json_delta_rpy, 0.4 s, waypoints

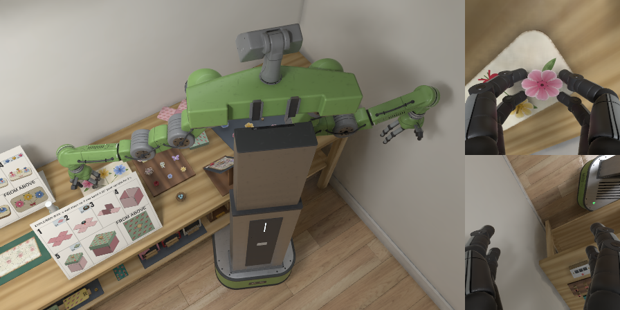R 78 -608 254, 0 -1 -100, 0 100 -1, 126, tips 18 -74 147, 18 74 147, -18 74 147, -18 -74 147. L 127 755 47, 7 -1 -100, 22 97 1, 42, tips 18 29 146, 18 -29 147, -18 -31 147, -18 30 147. Base. Camera -792 218 1602, 54 -7 -84, -12 -99 0

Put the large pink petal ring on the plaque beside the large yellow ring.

{"right": {"position": {"x": 0.2, "y": 0.0, "z": 0.0}, "middle": {"middle_x": 0.0, "middle_y": -0.1, "middle_z": 0.0}}, "left": {"position": {"x": -0.3, "y": -0.3, "z": -14.5}, "grip": 0.33, "thumb": {"thumb_x": 0.0, "thumb_y": -0.3, "thumb_z": -0.1}, "index": {"index_x": 0.0, "index_y": 0.2, "index_z": 0.0}, "middle": {"middle_x": 0.0, "middle_y": 1.6, "middle_z": -0.3}, "ring": {"ring_x": 0.0, "ring_y": -0.9, "ring_z": -0.1}}, "base": {"forward": -0.2, "left": 0.0, "turn_left": 0.0}}
